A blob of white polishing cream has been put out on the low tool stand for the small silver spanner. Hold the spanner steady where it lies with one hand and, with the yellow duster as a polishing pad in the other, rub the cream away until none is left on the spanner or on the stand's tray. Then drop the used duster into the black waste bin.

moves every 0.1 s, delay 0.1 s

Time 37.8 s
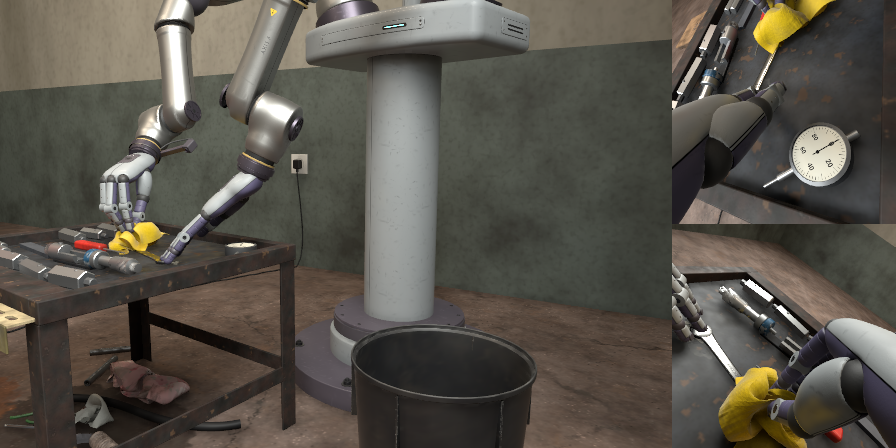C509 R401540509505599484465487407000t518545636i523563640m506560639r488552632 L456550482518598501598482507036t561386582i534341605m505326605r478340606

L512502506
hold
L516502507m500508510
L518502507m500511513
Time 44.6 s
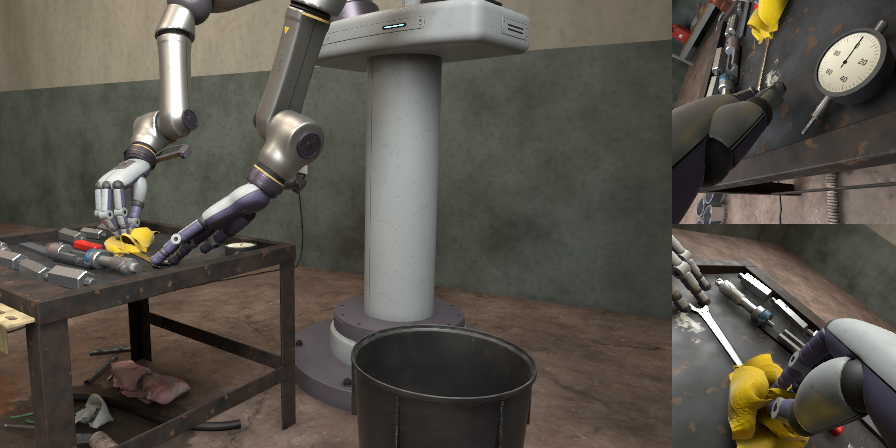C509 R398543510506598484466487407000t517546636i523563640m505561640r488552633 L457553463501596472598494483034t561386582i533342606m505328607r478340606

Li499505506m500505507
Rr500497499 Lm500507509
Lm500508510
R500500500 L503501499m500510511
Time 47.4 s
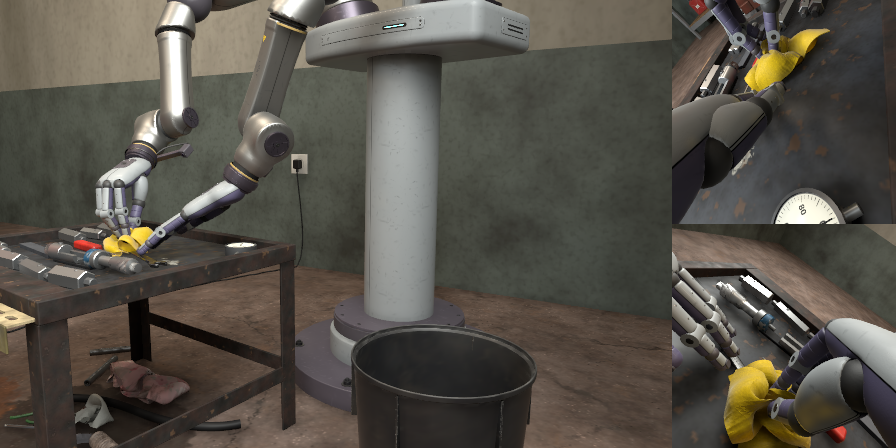C509 R399543508506599484465487407000t517545637i523563640m505560640r488551632 L442553491501600499600499502034t561386582i534341605m505330610r478340606

L502505500
L502507500m500501502
L502506500m500501502
L503505500
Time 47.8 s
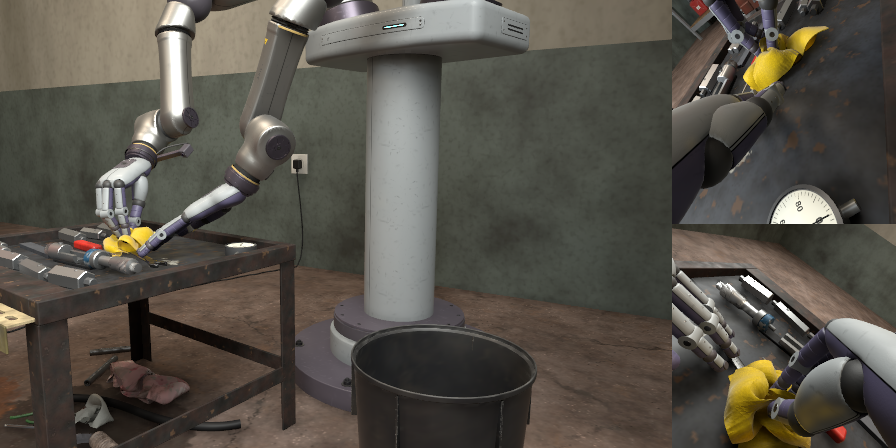C509 R399543508506599484465487407000t517545637i523563640m505560640r488551632 L442554491500600498600500502035t561386582i534341605m506327607r478340606

Lm500504505
Lm500504505
Lm500505506
Lm500506508
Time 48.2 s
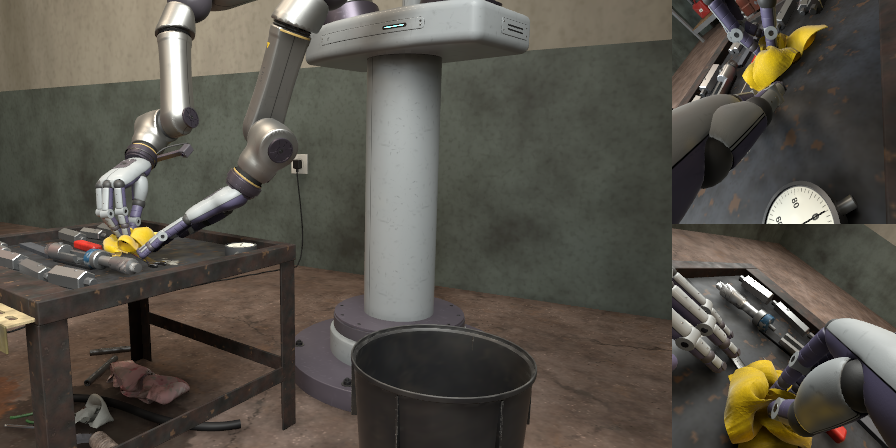C509 R399543508506599484465487407000t517545637i523563640m505560640r488551632 L443555490499600498600501501035t561386582i534341605m506327606r478339606

hold
Lm500507509
R501498498 Lm500505507
R502495495
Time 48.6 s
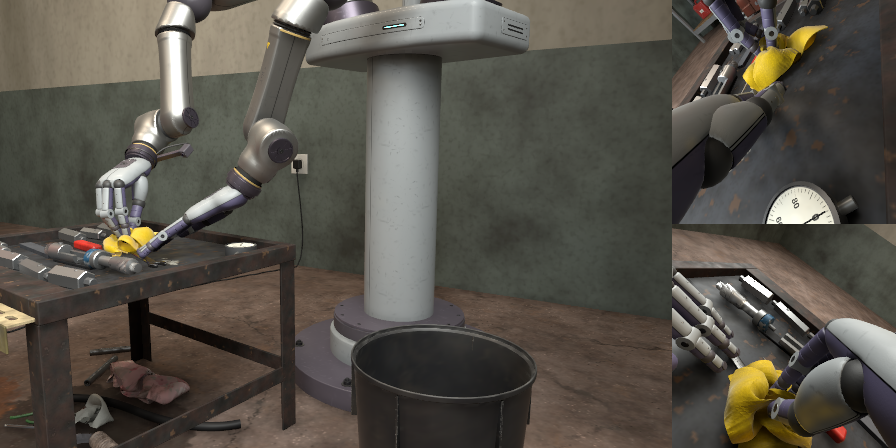C509 R399543508506599484465487407000t517545637i523563640m505560640r488551632 L442555490499600498600501501035t561386582i534341605m506327608r478340606

R504491492 L503504501m500506507
R506488490
R507486489
R507486490 L503503500m500508510
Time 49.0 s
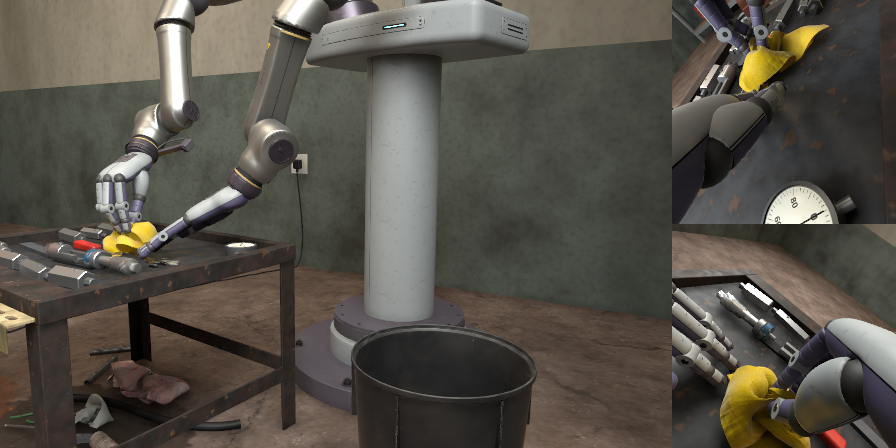C509 R401538505505598484466486407000t517545637i523563640m506560640r488551633 L443555491499600498600501502035t561386582i534341605m505327607r478340606

R506488493 L503504500m500510511
R502489496
R501490499
R500490500 L504504501m500511512
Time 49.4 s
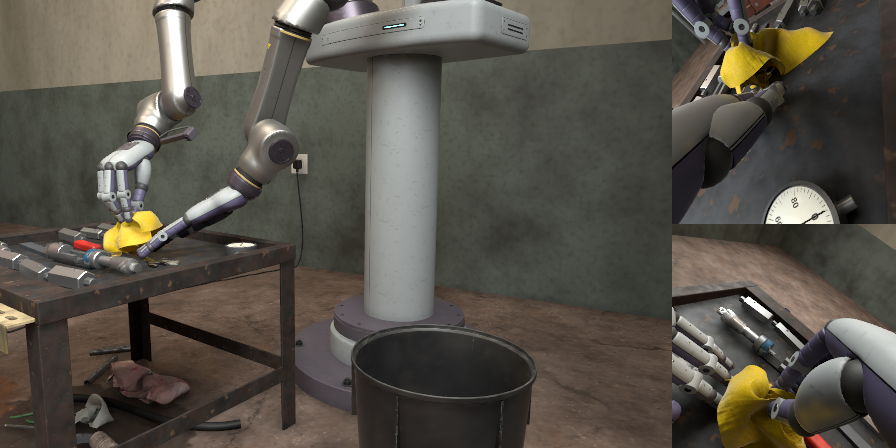C509 R403533502505598484465486407000t517545637i523563640m506560640r488551633 L442555490498600498600502501035t561386582i534341605m505328608r478340606

R499491500 Lm500510511
R499493501
R499495501 Lm500510512
hold
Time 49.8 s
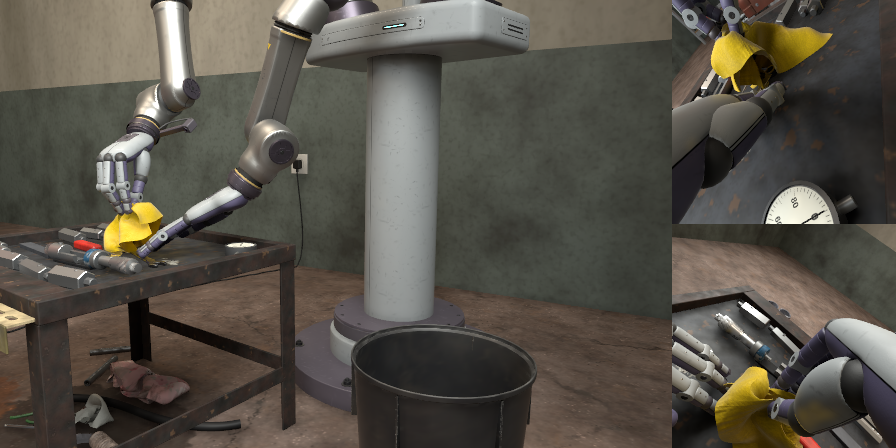C509 R403530502506598484465486407000t517545637i523563640m505560640r488551633 L442555490498600498600502501035t561386582i534341605m505328608r478340606

Lm500511513
R500500500 Lm500513514
Lm500512513
R500497500 Lm500512513
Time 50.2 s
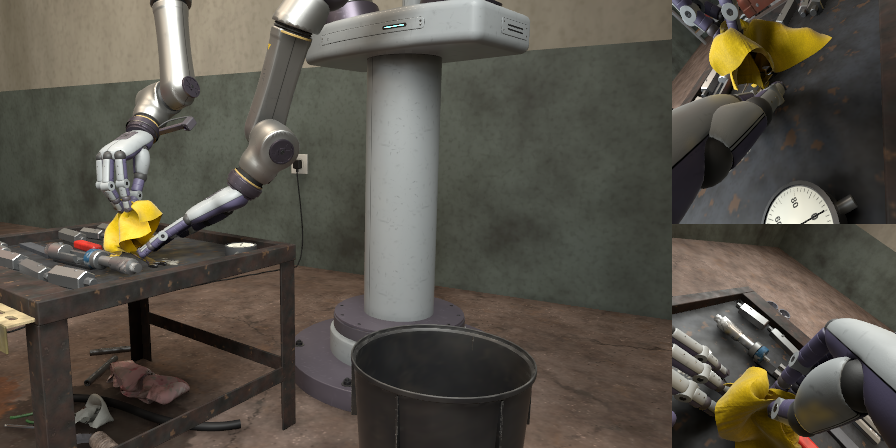C509 R403529502506598484466486407000t517545637i523563640m505560640r488551633 L442555490498600498600502501035t561386582i534341605m505328609r478340606

R500492499 Lm500513514
R500488498
R500488498 Lm500514514
R499489498t501518493i499483494m500490495
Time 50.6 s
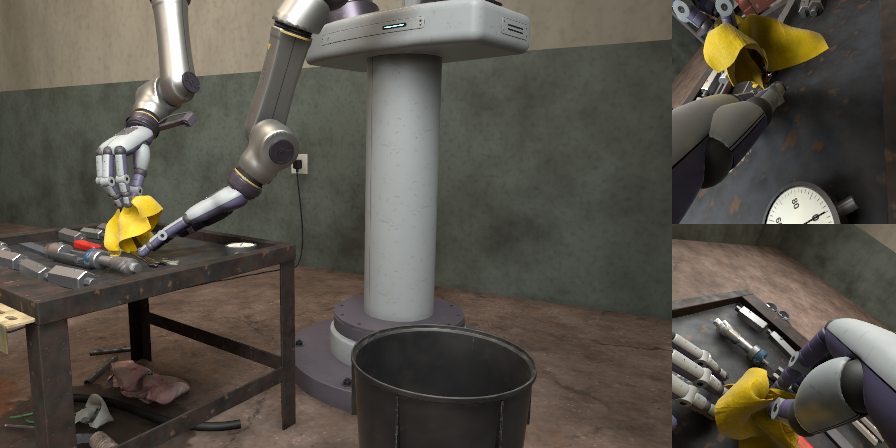C509 R403526502506598484465487407000t517545637i523562640m505561640r488551633 L442555490497600498600503501034t561386582i534341605m505329609r478340606

R499490499t502522491i498481493m500489494 Lm500514514
R499490499t502526489i498480492m500487493r500499499
R499491499t503529486i498478490m500486492r500498499 L505505500
R499493499t504533484i498476489m500485492 Lm500514514
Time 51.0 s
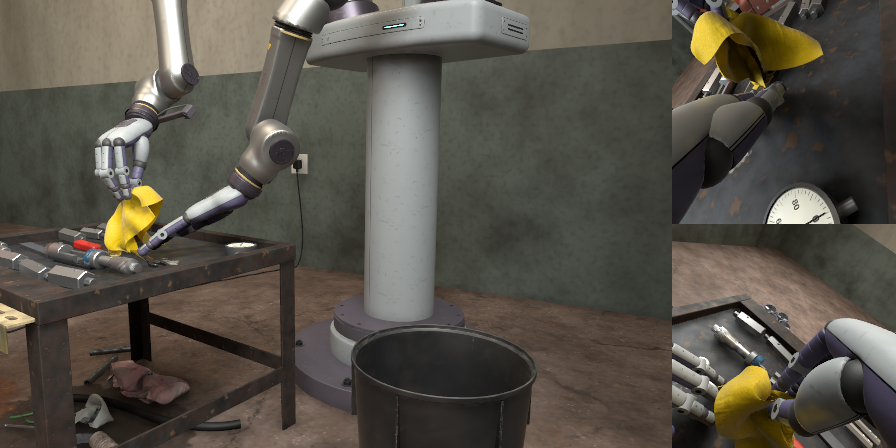C509 R403523501506598483465486407000t517545637i523562639m505561640r488551632 L442554491497600498600503501034t561386582i534341605m505330610r478340606

R500494500t504536482i498474488m500485492
Rr500498499 L504505501
hold
Lm500514514
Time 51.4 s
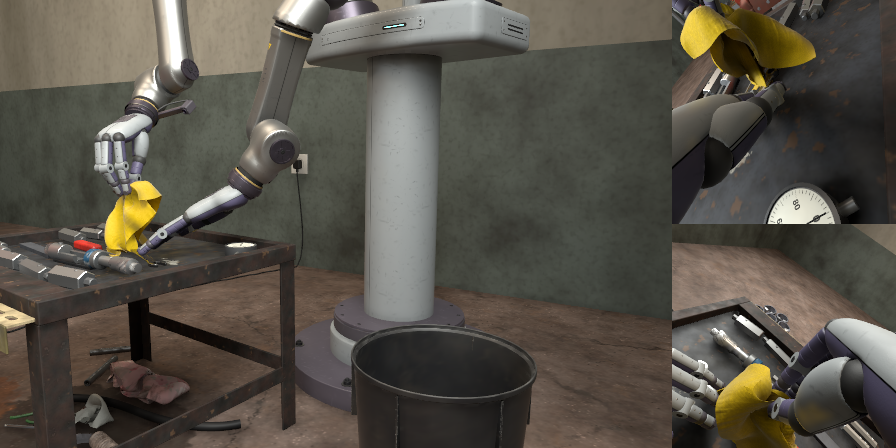C509 R403521501506598484466487407000t517545637i523562639m506560640r488550632 L442554491496600498600504501034t561386582i534341605m506330610r478340606

Lm500514514
Lm500514515
R498498501
L504505500m500514514
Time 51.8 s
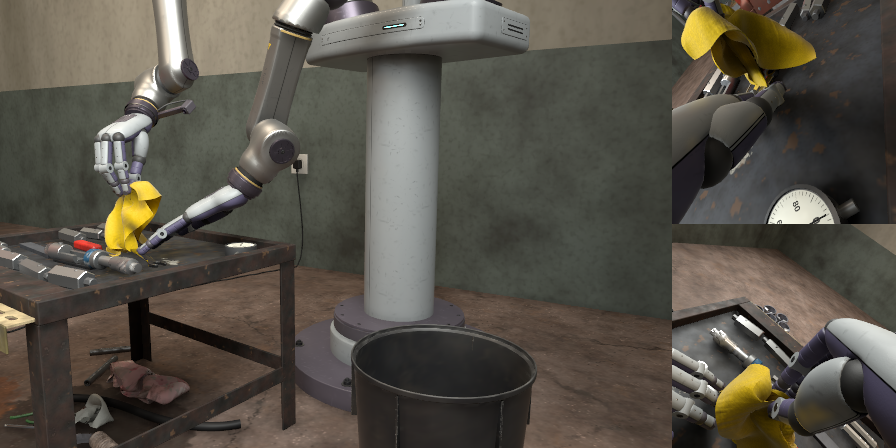C509 R403521501506598484466486407000t517545637i523562639m505560640r488550632 L442554491496600498600504501034t561386582i534341605m506330611r478340606

Lm500513513
hold
Lm500513513
hold
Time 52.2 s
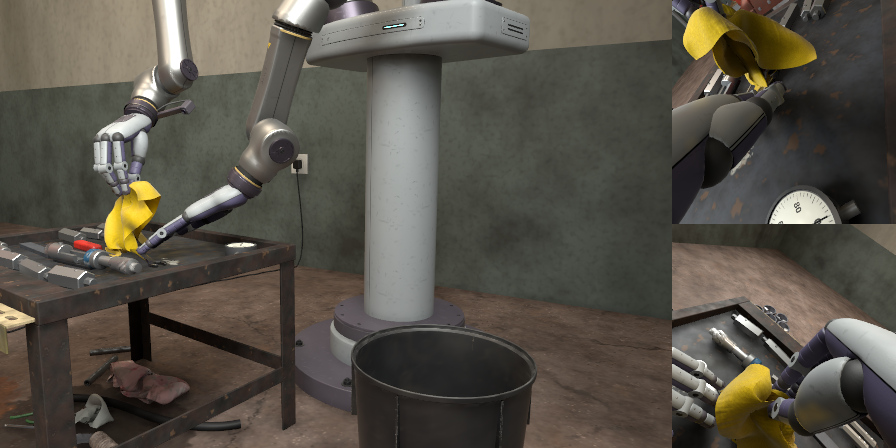C509 R403521501506598483465486407000t517545637i523562639m505560640r488550632 L442554491496600498600504501033t561386582i534341605m506330611r478340606

hold
R500494500
R500490499
R500488499 L506506500m500513512
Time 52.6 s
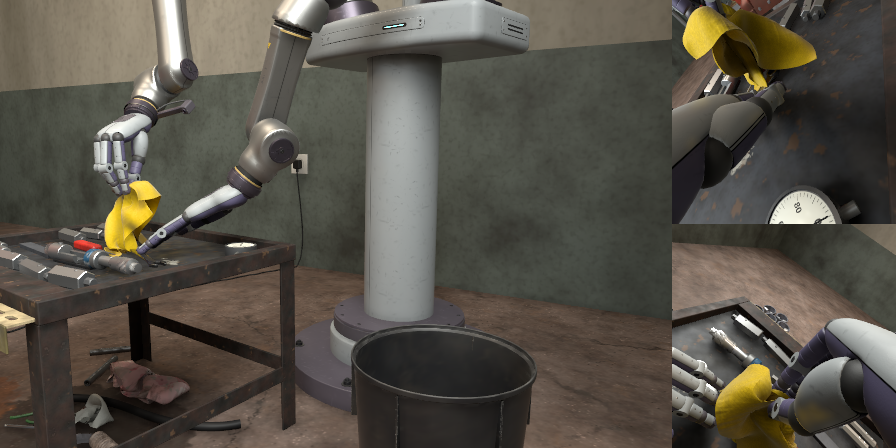C509 R403520501506598484465486407000t517545637i523562639m505561640r488550632 L442554490496600498600504501034t561386582i534341605m506330611r478340606

R501489500 L507507500m500513513
R500489500
R499490500 L507508501
R499492500m500484491 Lm500516517
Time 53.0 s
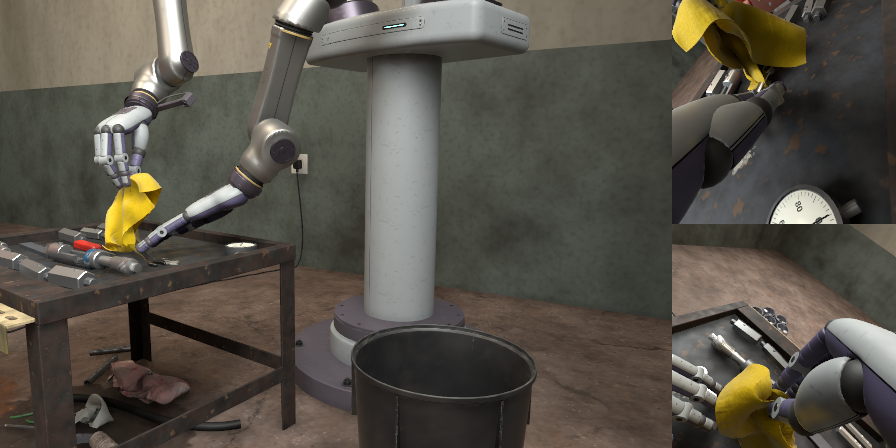C509 R403516501506598483465486407000t517545637i523562639m505561640r488550632 L442554490495600498600505501035t561386582i534341605m506327607r478340606

hold
Lm500518519
Lm500519520
Lm500520520
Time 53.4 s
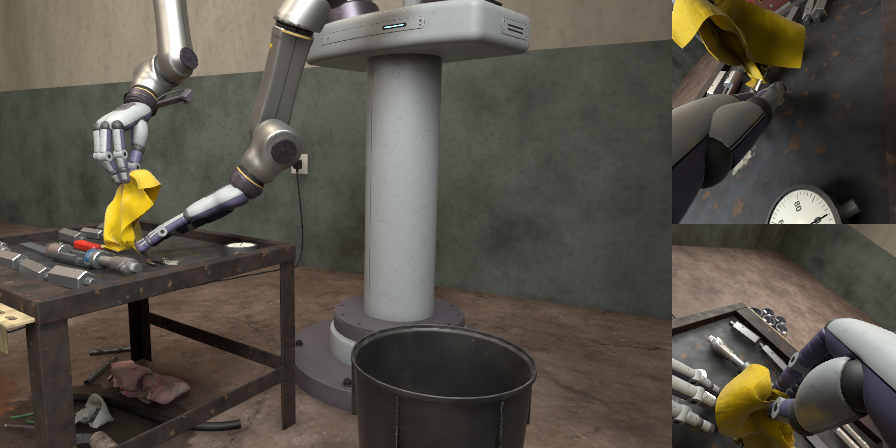C509 R403516501506598484465487407000t517545637i523562639m506561640r488550632 L442554490494600498600506501036t561386582i534341605m506326606r478340606

Lm500520521
R498498497 Lm500521521
R493500489499502501500 Lm500521521
R487504482498504501500 Lm500522522
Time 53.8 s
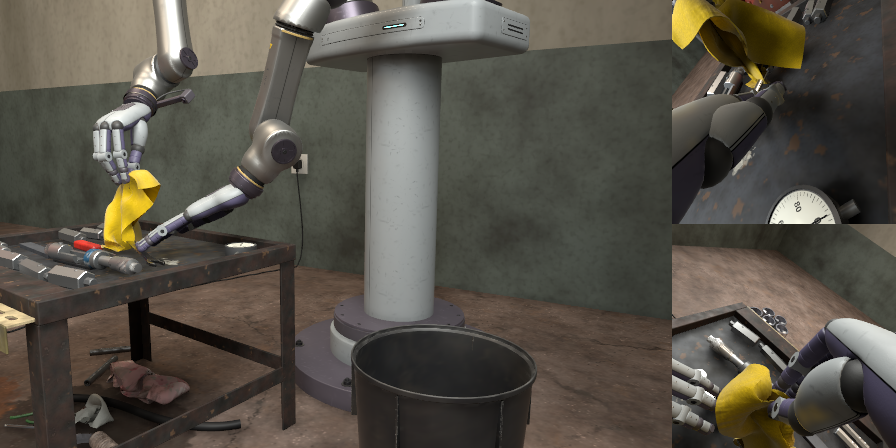C509 R402516500506598483465486407000t517545637i523562639m506561640r488550632 L442554491494600498600506501035t561386582i534341605m506327607r478340606

R482509480497504502500 Lm500523522
R479512481496504503500 Lm500523522
R481516483495504502500 Lm500513511
R484523485495504502500 Lm500512510
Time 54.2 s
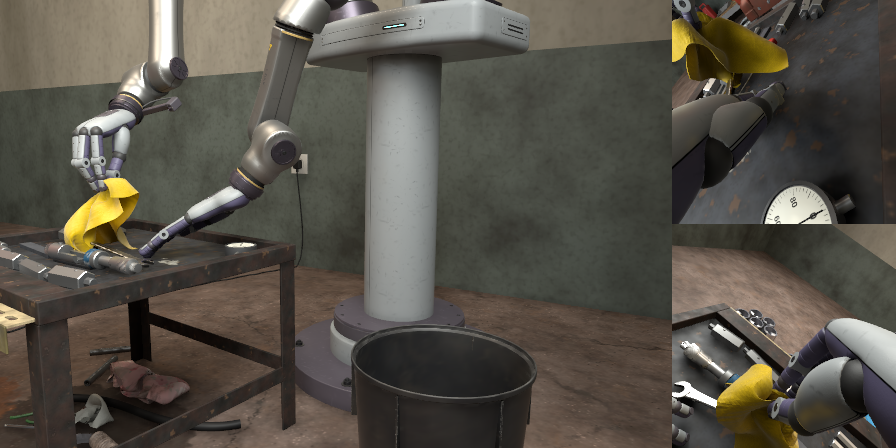C509 R394520491502598478460481410000t517545637i523562639m505560640r488549632 L442554491496600498600504501031t561386582i534341605m505336618r478340606

R486524487496504502500 Lm500511510
R488522489496503502500 Lm500510509
R490518491496503503500 Lm500509508
R492515493496503502500 Lm500508508
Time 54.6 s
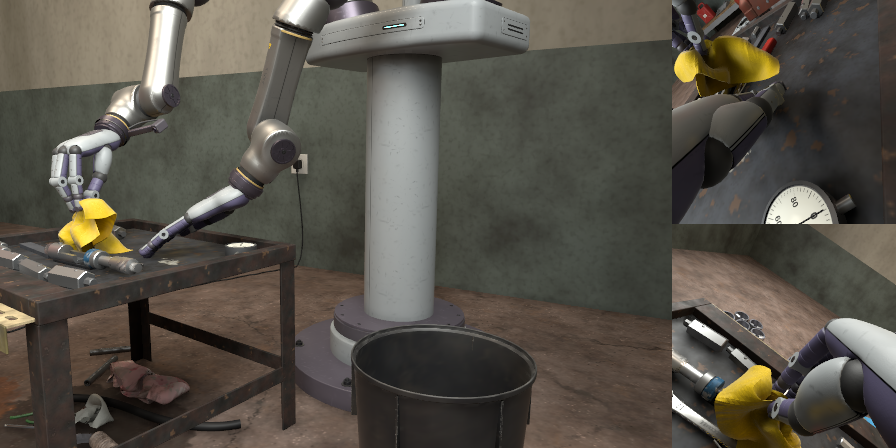C509 R387529485498596472456474414000t517545637i523562639m506560640r488549632 L443554491497600498600503501031t561386582i534341605m505336617r478340606

R494512494497502502500t504535482m500485492 Lm500507507
R495509496498501501500t503528487i498478491m500487493r500501500 Lm500507507
Rt502521492i499482494m500490495r500501501
Rt501517493i499484494m500491495r500502501 Lm500507507
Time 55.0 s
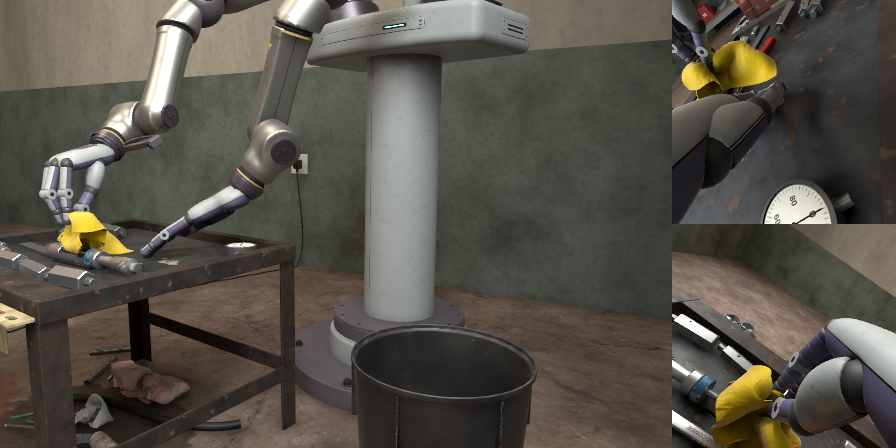C509 R385533483495595469455470416000t517545637i523562640m505560640r488550632 L443555491497600498600503501032t561386582i534341605m506334616r478340606

Lm500506506
hold
Lm500506505
Rm500491496 Lm500505505
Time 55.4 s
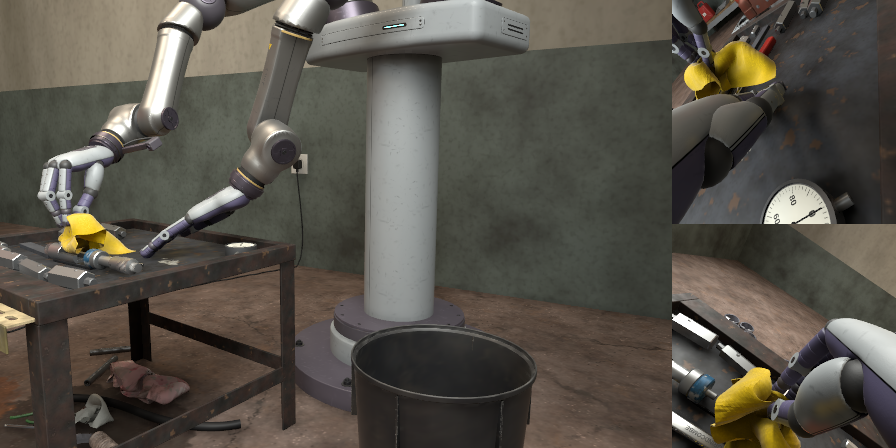C509 R385533483495595468455470416000t517544637i523561639m505560639r488552633 L443555491497600498600503501032t561386582i534341605m506334616r478340606

R501501500 Lm500503503
Lm500501501
Lm500501501
R500500499 Lm500501501
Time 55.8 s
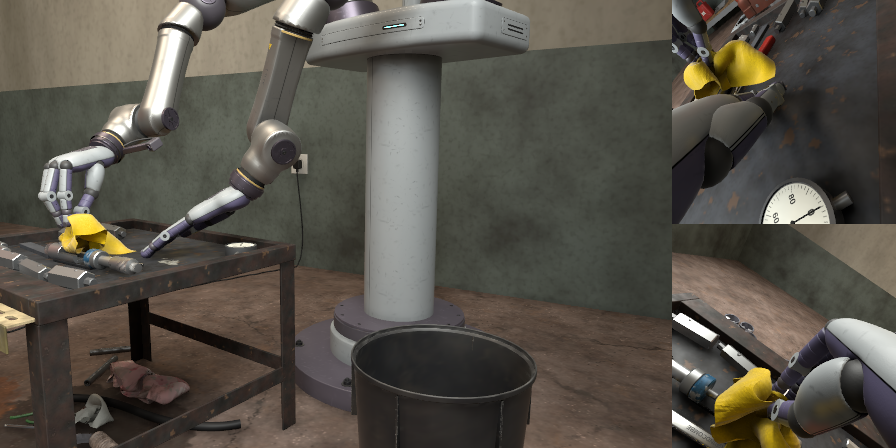C509 R385534483495595468455470416000t517544637i523561639m505560640r488552633 L443555491498600498600502501033t561386582i534341605m505332613r478340606

hold
Lm500502502
R500499500 L501501500
R501492502 L501492500
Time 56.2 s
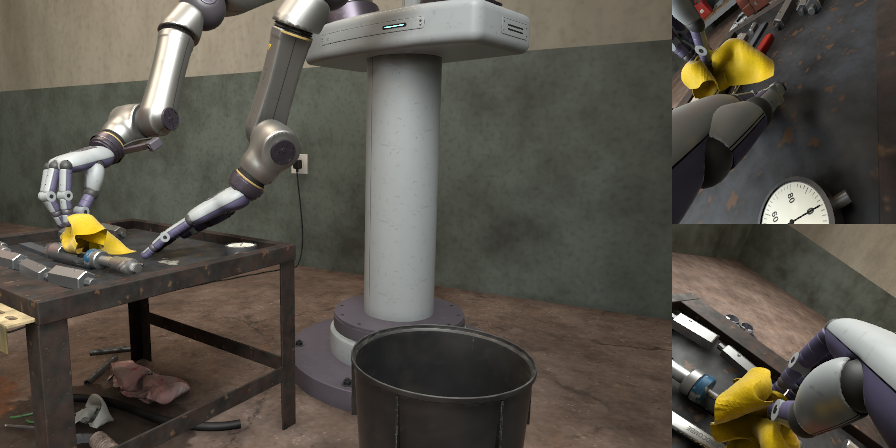C509 R385534482495595468455470416000t517544637i523561639m506560640r488552633 L443555491499600498600501502034t561386582i534341605m506330611r478340606

R502482503 L501480499
R503476504 L505473495m500500501
R504475503t502522492i499483494m500490495r500499500 L511474492500500498500m500498498
R505475503502500499500t503526489i498481492m500489494 L520478488501499495500
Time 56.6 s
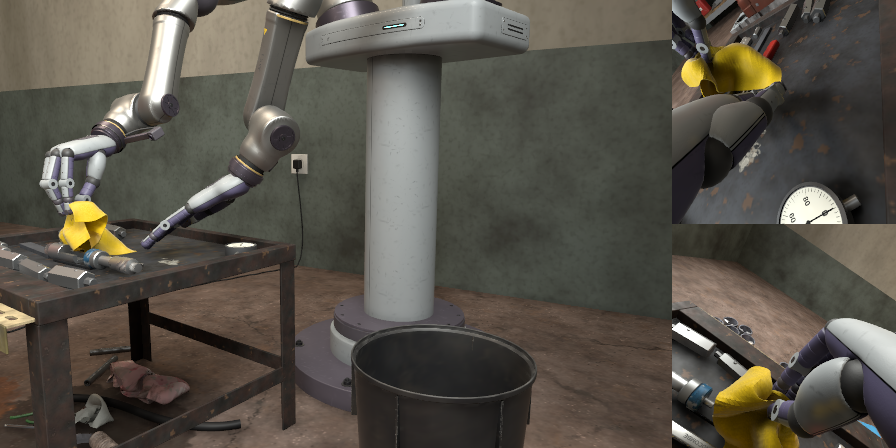C509 R386526484495595468455470416000t517544637i523561639m505560640r488552633 L445547490501600498600499502033t561386582i534341605m506332613r478340606

R505475502504500498500t503529487i498479491m500488493r500498499 L527481483501498492500m500499498
R506475502505500497500t504532485i498477490m500487493r500498499 L528484482501497491500m500499499
R505476502505500497500t504535483i498475489m500486493r500497499 L525487484501497491500
R505479501504500498500t505537482i498474488m500485492 L520491487501498492500
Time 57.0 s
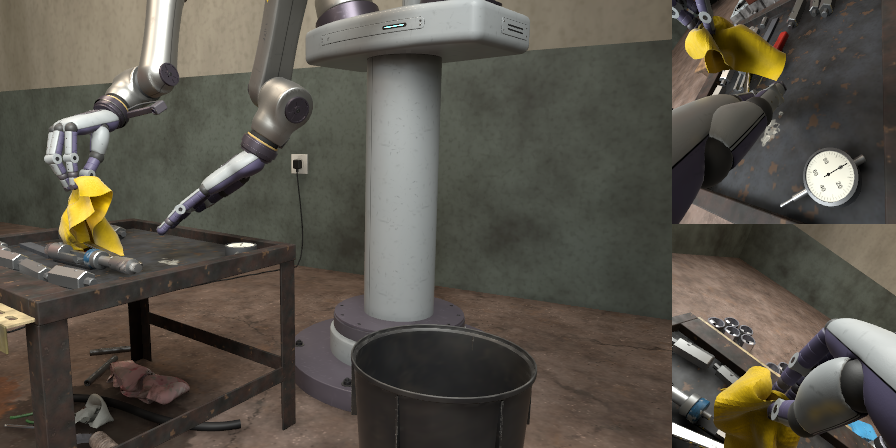C509 R389515485498596473454475415000t517544637i523561639m506559639r488550632 L457539483511599500599489505034t561386582i534341605m506330611r478340606

R504484501503500498500 L515494491501499494500
R503490501r500498499 L509496495
hold
hold
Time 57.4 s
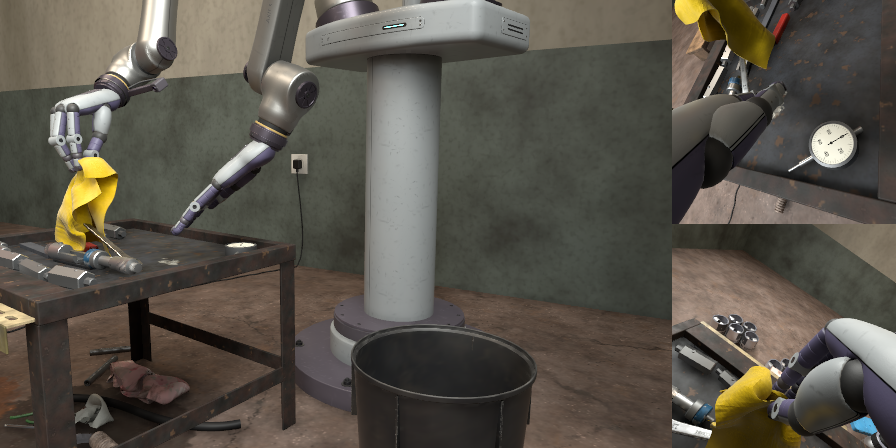C509 R390509485500597476453479414000t517545637i523561640m505560640r488549632 L462536480517598501598483506034t561386582i534341605m505330611r478340606

hold
hold
hold
R508493496502500500500 L508492497
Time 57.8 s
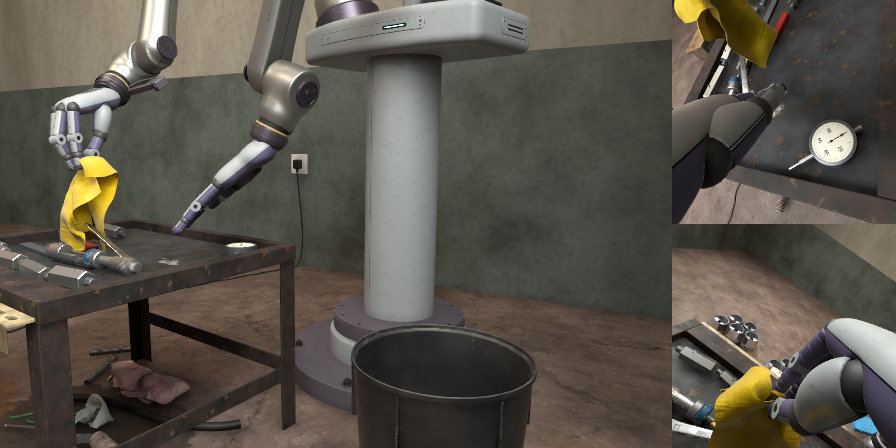C509 R390509485500597477453479414000t517545637i523561640m506560640r488549632 L462537480518598501598482506034t561386582i534341605m506330611r478340606

R516486491503500499500 L516485494
R520481489503500499500 L523485491
R520481489503500498500 L528488490
R521481489503500498500 L529493489
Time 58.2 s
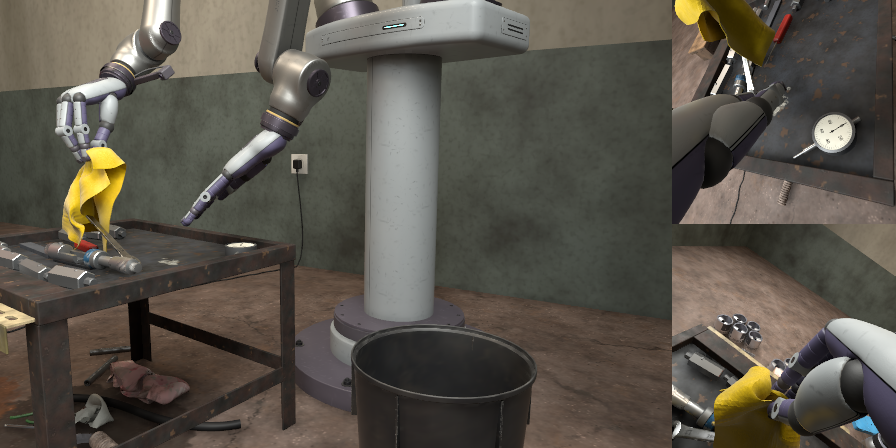C509 R397503482501598480453483414000t517545637i523561640m506560640r488549632 L470531477517598501598483506034t561386582i534341605m506330611r478340606

R521482490 L524498491
R522481490 L520501493
R523482491501499500500 L514501494
R523482492 L508501497
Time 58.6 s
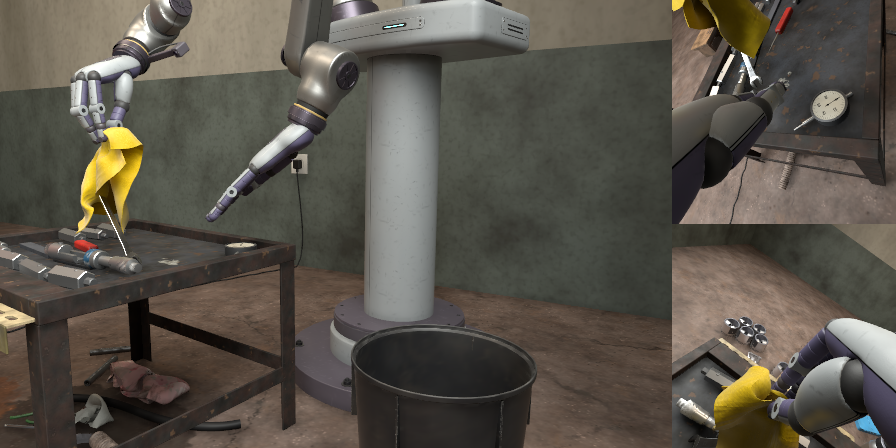C509 R406495477502598482452485413000t517545637i523561640m505560640r488549632 L480530473517598501598483506034t561386582i534341605m506330611r478340606

R523483492501500499500
R524486491
R526490491
R527493490
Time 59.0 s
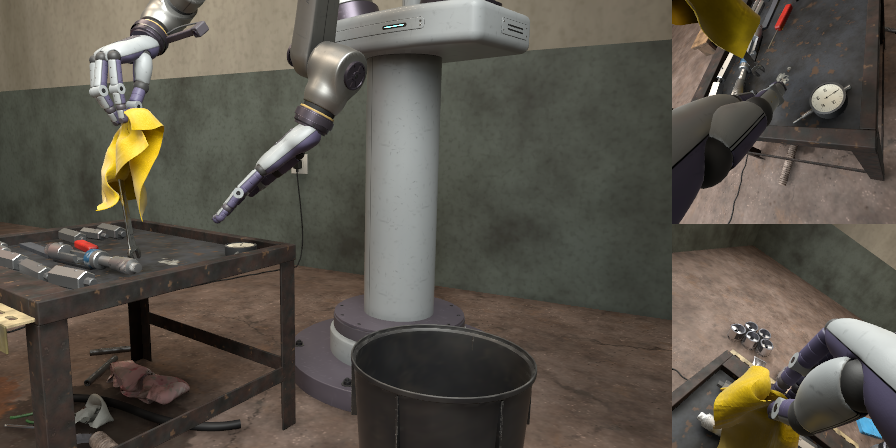C509 R417489474503598483453486413000t517545637i523561640m505560640r488549632 L481530473518598501598482506034t561386582i534341605m506330611r478340606

R526497491
R522499492
R516499494
R509499497
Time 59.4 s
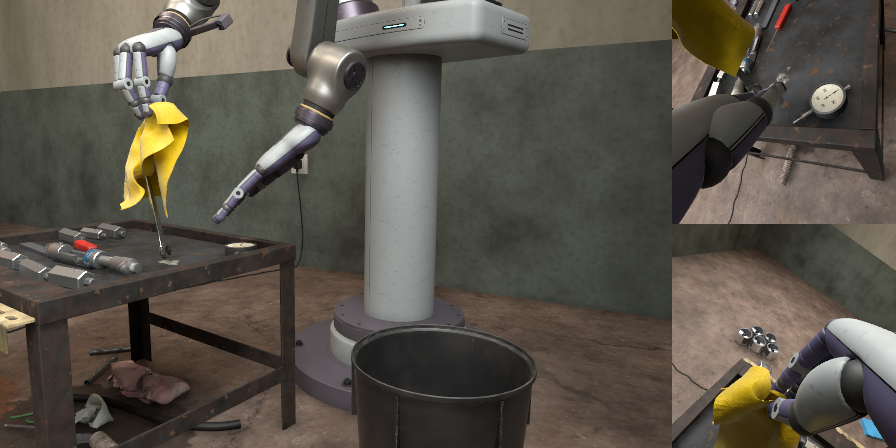C509 R427487470503598483453486413000t517545637i523561640m506560640r488549632 L481530473518598501598482506034t561386582i534341605m505330611r478340606

hold
R500500500
hold
hold
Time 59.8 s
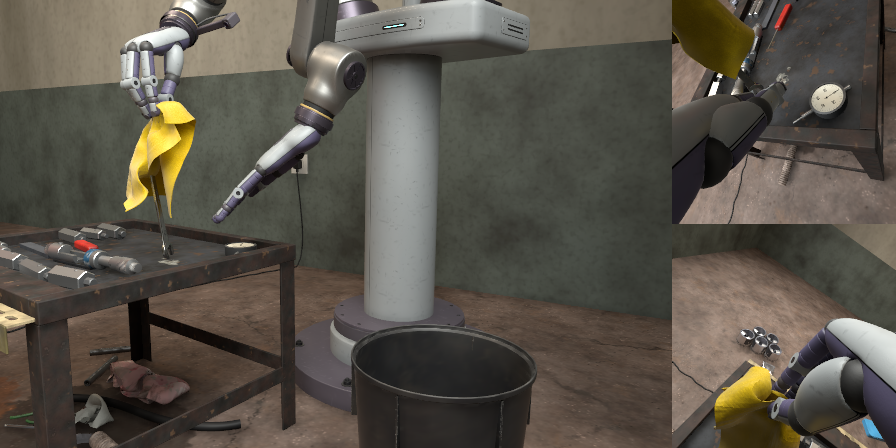C509 R429487469503598483453486413000t517545637i523561640m506560640r488549632 L481530473518598501598482506034t561386582i534341605m505330611r478340606

hold
hold
hold
hold
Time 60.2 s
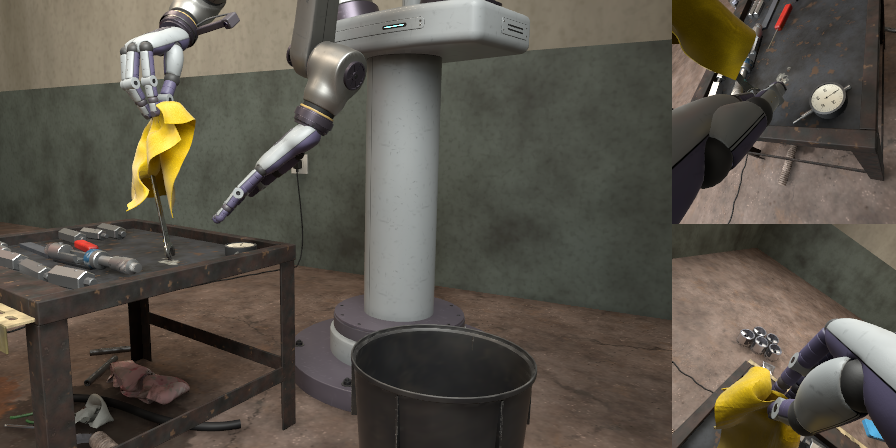C509 R429487469503598483453486413000t517545637i523561640m506560640r488549632 L481530473518598501598482506034t561386582i534341605m506330611r478340606

hold
hold
hold
hold
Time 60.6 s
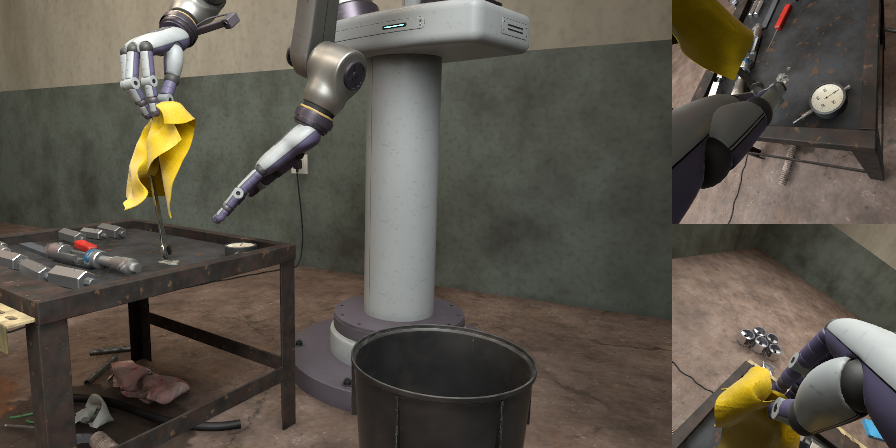C509 R429487469503598483453486413000t517545637i523561640m505560640r488549632 L481530473518598501598482506034t561386582i534341605m506330611r478340606

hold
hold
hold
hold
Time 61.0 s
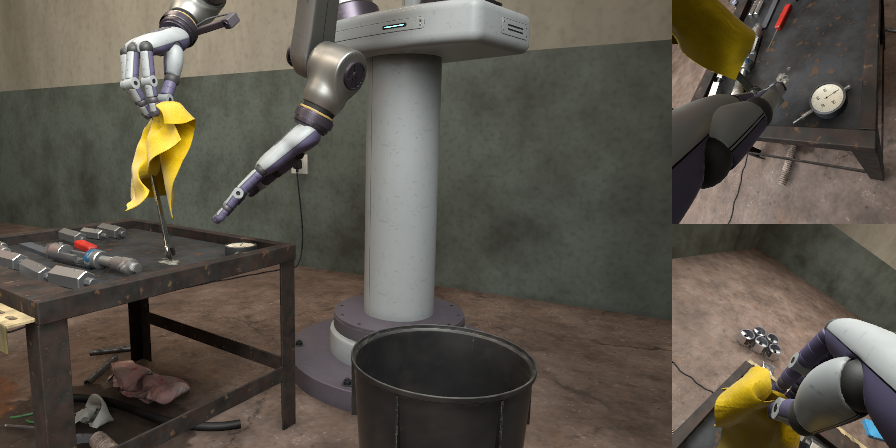C509 R429487469503598483453486413000t517545637i523561640m505560640r488549632 L481530473518598501598482506034t561386582i534341605m506330611r478340606

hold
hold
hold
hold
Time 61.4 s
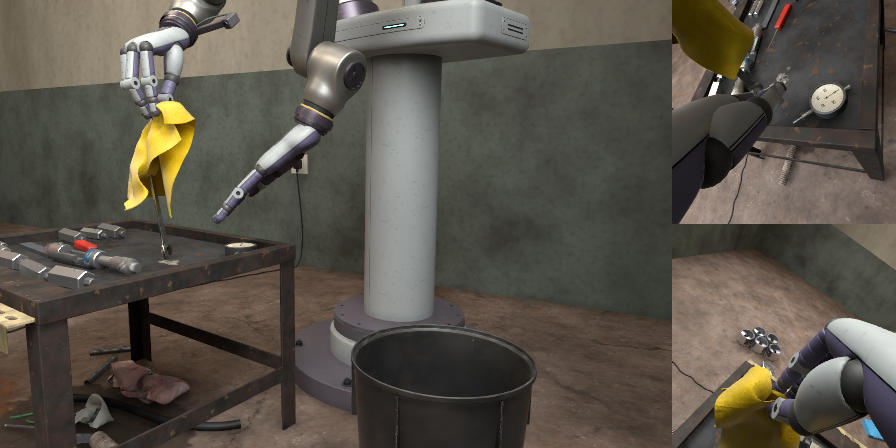C509 R429487469503598483453486413000t517545637i523561640m506560640r488549632 L481530473518598501598482506034t561386582i534341605m505330611r478340606

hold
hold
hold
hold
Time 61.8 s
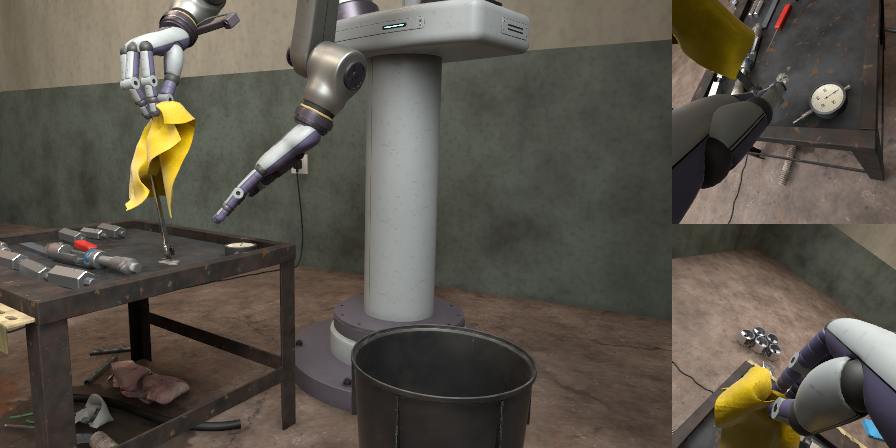C509 R429487469503598483453486413000t517545637i523561640m506560640r488549632 L481530473518598501598482506034t561386582i534341605m506330611r478340606

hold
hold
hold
R502500496500506501500
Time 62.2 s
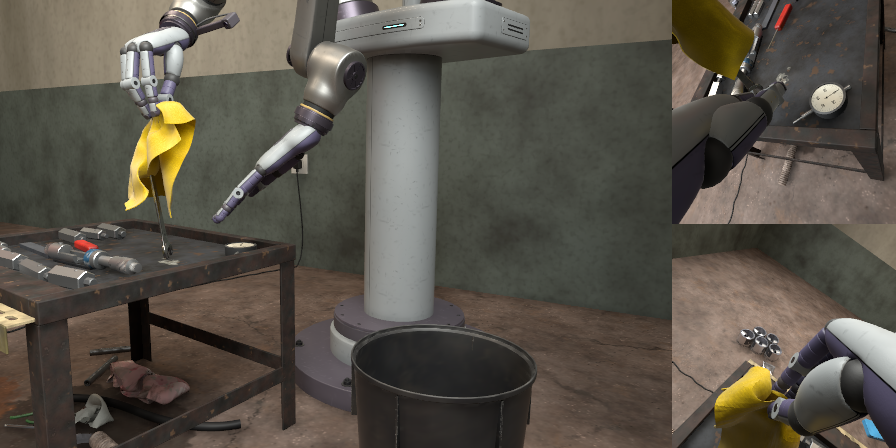C509 R429487469503598483453486413000t517545637i523561640m505560640r488549632 L481530473518598501598482506034t561386582i534341605m506330611r478340606

R504500492500512501500
R506501489500515500500
R505503489501516500500
R505505489501515500500
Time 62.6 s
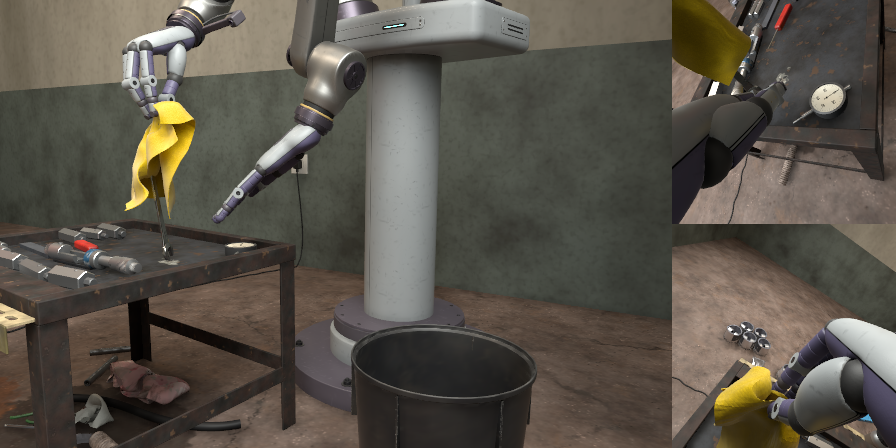C509 R430488466500598482438486423000t517545637i523561640m505560640r488549632 L481530473518598501598482506034t561386582i534341605m505330611r478340606

R505507491500513500500
R503509495500509500500
R501510499500505500500
R495508507
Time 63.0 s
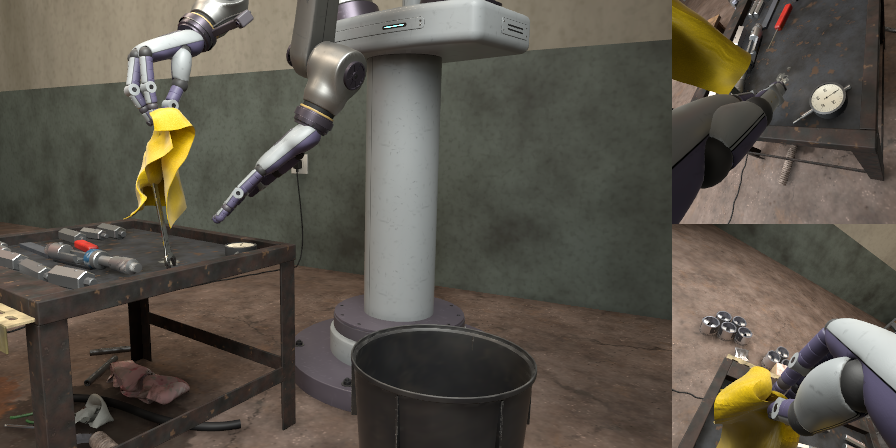C509 R432491462497599483426487434000t517545637i523561640m506560640r488549632 L481530473518598501598482506034t561386582i534341605m506330611r478340606

R488507515
R482506519500498500500
R479507519500496500500
R478509520500494500500
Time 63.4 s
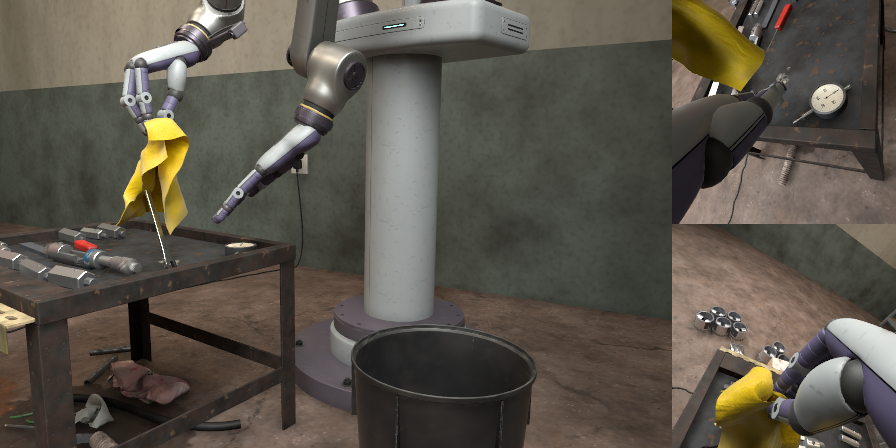C509 R426494469497598483427486433000t517545637i523561640m506560640r488549632 L481530473518598501598482506034t561386582i534341605m506330611r478340606

R478513520500493500500
R479516520500493500500
R482519519500494500500
R484523518500494500500
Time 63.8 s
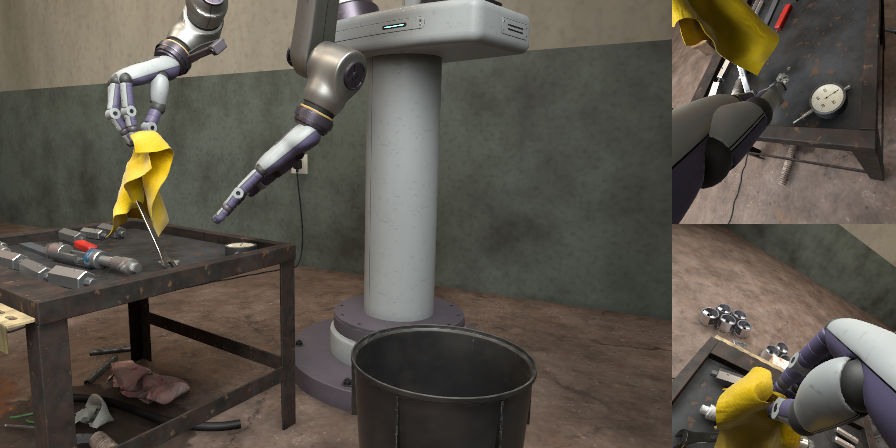C509 R417500477499599483434487426000t517545637i523561640m505560640r488549632 L481530473518598501598482506034t561386582i534341605m505330611r478340606

R486525516499493500500
R487527513499493500500
R490528511500493500500
R492529509500494501500t504534483i498475489m500486492
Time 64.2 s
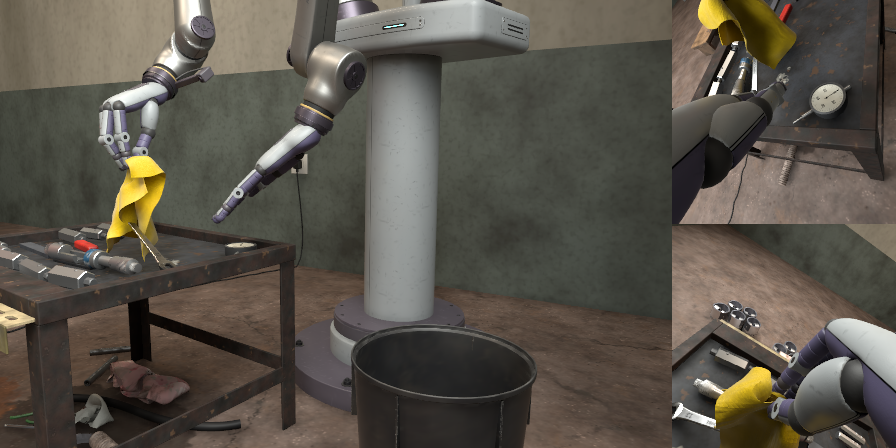C509 R411512484501598483442487420000t517545637i523561640m506560640r488549632 L481530473518598501598482506034t561386582i534341605m506330611r478340606

R495529507500496501500m500485492
R498528505499498500500t504536482i498473488
R499524502
R500515501500500500500t504534484i498475489
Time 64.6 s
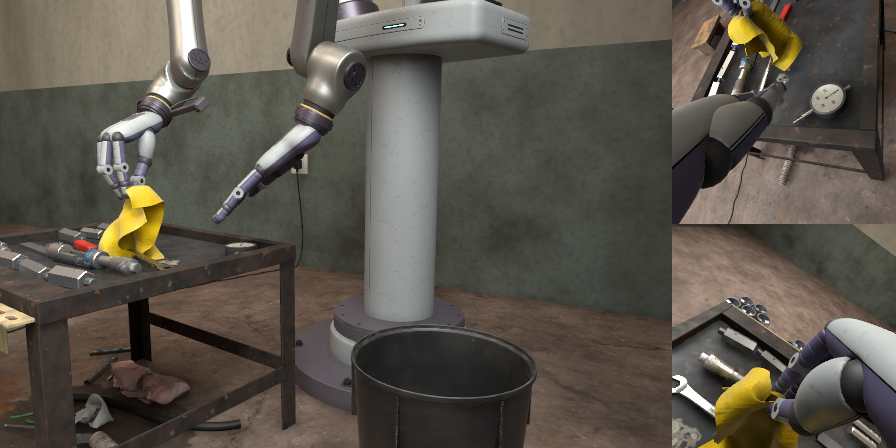C509 R409524487502598483446486417000t517545637i523561640m506560640r488549632 L481530473518598501598482506034t561386582i534341605m506330611r478340606

Rt503527489i498479492m500488494r500501500
R500500500t502519493i499484494m500490495
Rt502518493r500501501
Rr500501501
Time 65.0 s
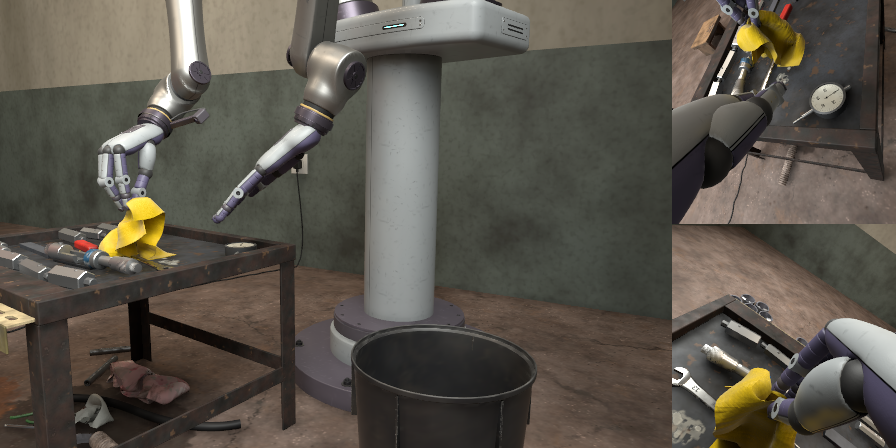C509 R409526487502598483447486417000t517544637i523562640m506560640r488550632 L481530473518598501598482506034t561386582i534341605m506330611r478340606

hold
hold
hold
hold
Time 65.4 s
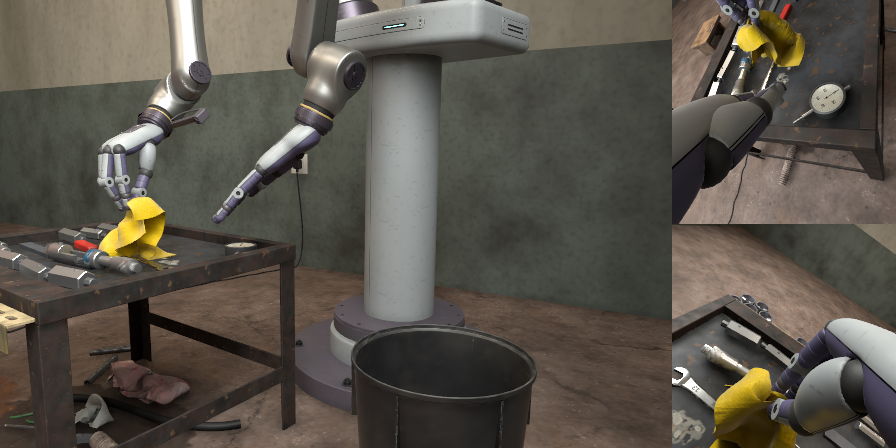C509 R409526487502598483447486417000t517544637i523561640m506560640r488550633 L481530473518598501598482506034t561386582i534341605m505330611r478340606

L492502496497501500500
L483505491493503499500
L475508487489505499500
L470510483486506499500
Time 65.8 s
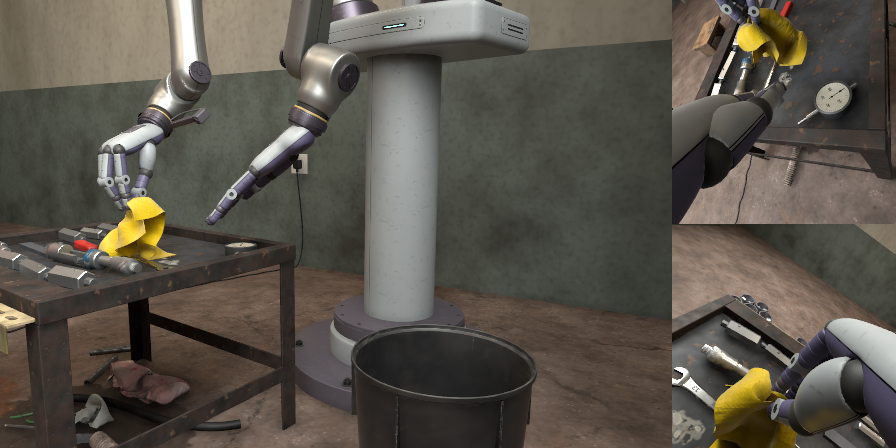C509 R409526487502598483447486417000t517544637i523561640m506560640r488550633 L477532470519598494598482505034t561386582i534341605m505330611r478340606

L468511483485507498500
L468510483486507499500
L468511484487507499500
L473512485488506499500
